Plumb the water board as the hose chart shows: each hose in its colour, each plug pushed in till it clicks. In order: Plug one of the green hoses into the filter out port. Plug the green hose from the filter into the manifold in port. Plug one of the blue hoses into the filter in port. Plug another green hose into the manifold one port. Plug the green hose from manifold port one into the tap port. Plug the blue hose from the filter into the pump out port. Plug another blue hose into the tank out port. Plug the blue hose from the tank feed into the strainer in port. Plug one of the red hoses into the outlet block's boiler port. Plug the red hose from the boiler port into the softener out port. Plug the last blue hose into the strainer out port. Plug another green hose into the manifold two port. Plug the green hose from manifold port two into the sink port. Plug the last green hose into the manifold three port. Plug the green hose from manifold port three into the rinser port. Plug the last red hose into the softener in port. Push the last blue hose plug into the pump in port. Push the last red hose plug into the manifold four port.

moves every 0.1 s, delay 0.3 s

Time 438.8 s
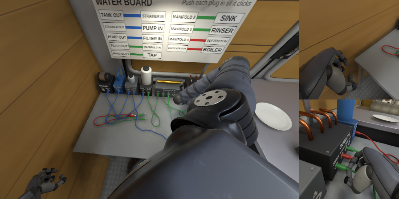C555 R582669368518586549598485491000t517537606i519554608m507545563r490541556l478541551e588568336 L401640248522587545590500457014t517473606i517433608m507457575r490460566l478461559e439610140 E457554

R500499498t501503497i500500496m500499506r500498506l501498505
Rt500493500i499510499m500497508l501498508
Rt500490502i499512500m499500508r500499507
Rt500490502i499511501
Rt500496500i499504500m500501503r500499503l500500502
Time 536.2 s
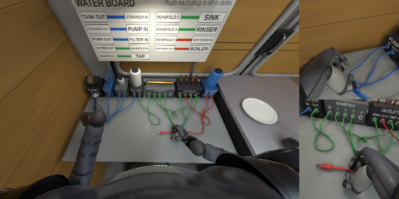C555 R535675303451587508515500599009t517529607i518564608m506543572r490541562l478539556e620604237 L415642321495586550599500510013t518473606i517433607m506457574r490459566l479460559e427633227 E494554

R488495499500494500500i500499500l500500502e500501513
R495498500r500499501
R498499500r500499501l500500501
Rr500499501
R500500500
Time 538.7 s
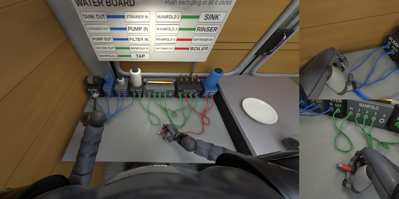C555 R523678303450587499499500600005t518532606i518560608m506543574r490540566l478539560e614610243 L415641321495586550599500510013t518473606i517433607m506457574r490459566l479460559e427633227 E494554

R501499500t501511496i502490495
R501487500t501508497i502492496m500500497r500500497l501501497
R500472501500501500500t500505498i501494498m500500497r500500497
R501461505499504500500m500500497r500500497l500500498e510487509
R503458509498509500500m500500497r500500497l500500498e508490509
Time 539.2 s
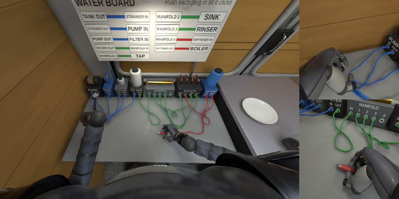C555 R523678303451587499499500600002t518533606i519558607m506543572r490540563l479539557e615609243 L415641321495586550599500510013t518473606i517433607m506457574r490459566l479460559e427633227 E494554

R507468516497517500500t500506497m500500497l500500498e498502503
R510482523496525500500t501507497i502492496m500500497r500501497l500501498e487515500
R511492527495528501500t501508496i502490495m500500497l500501498
R512498529495529501500t501510495i502489494l500501498
R512501528495530501500t501511494i501488493m500501498r499501499
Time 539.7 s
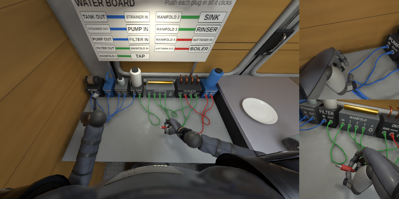C555 R525659309451587506519503598002t517534606i518558608m507544567r490540559l479540554e616608246 L415641321495586550599500510013t518473606i517433607m506457574r490459566l479460559e427633227 E494554

R512501528495530501500t502512493i502487492l500501499
R512501529496530502500t502512494m500501499r499501499e466523509
R511501529496530503500r500502499e465520513
R511501529496530503500e463519514
R511501528497529503500e463516516
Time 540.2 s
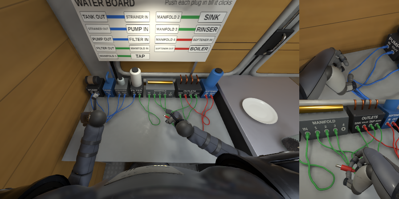C555 R532658323456587522564513576002t518534606i518558608m507544563r490542557l478541551e603619247 L415641321495586550599500510013t518473606i517433607m506457574r490459566l479460559e427633227 E494554

R511500528498529504500e464513518
R511501529498528504500t501510495i502489494e465509521
R510506534498524503500t501509496i502490495e467505526
R508511538498519503500t501510495i502489494e471501529
R505515538498512502500t501509496i502490495e478497528
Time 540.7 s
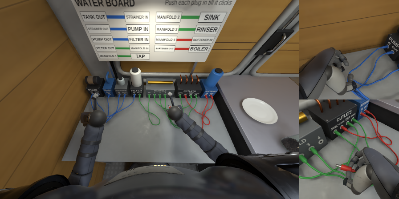C555 R539659341469586540594523524002t518534606i518558608m507545563r490543556l478542551e580630257 L415641321495586550599500510013t518473606i517433607m506457574r490459566l479460559e427633227 E494554

R502516534498506501500t501510495i502489493e484494526
R501514529t501511494i503488492
R501512523t501512494i503487492
R501507513
hold
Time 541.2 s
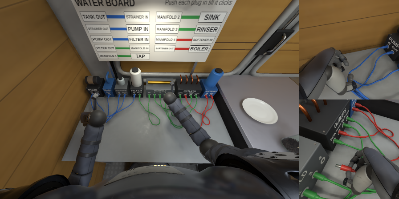C555 R543665359476587544596527498002t518534606i518558608m507545563r490543556l478542551e569629270 L415641321495586550599500510013t518473606i517433607m506457574r490459566l479460559e427633227 E494554

R500499500500500500500t501510495i502489494
Rt501506497i501493496m500500499
Rt501504498i501494497
hold
R499501504498503500500
